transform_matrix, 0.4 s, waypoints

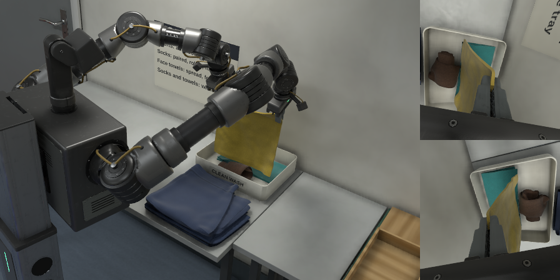R 719 -206 1030, 30 21 -93, -92 -19 -34, 3. L 673 17 1028, 33 7 -94, 92 19 34, 3. Base. Camera -452 -1090 1847, 59 61 -54, 74 -67 5
right matrix: 0.250 -0.920 0.303 0.719 -0.959 -0.192 0.207 -0.206 -0.132 -0.342 -0.930 1.030; gripper: 0.003
left matrix: -0.204 0.920 0.335 0.673 0.979 0.192 0.069 0.017 -0.001 0.342 -0.940 1.028; gripper: 0.003
base: 0.000 0.000 0.000

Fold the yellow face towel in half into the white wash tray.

right matrix: 0.247 -0.920 0.303 0.719 -0.960 -0.190 0.206 -0.206 -0.131 -0.342 -0.930 1.027; gripper: 0.000
left matrix: -0.222 0.920 0.323 0.672 0.974 0.191 0.125 0.018 0.053 0.342 -0.938 1.024; gripper: 0.000
